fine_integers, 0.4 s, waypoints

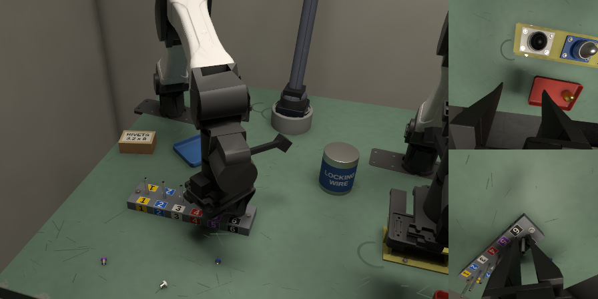R 365 -3 36, -1 -1 -100, 44 90 -1, 21. L 397 295 120, -4 -1 -100, -5 100 -1, 75. Camera 899 188 577, -75 -31 -59, -38 92 0
36484,-337,3580,-7159,-30516,135,2093,39736,29464,11957,729,-31045,196,7500

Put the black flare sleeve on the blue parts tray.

36493,-330,3345,-7159,-30516,135,1661,39734,29458,11956,726,-31044,197,7500
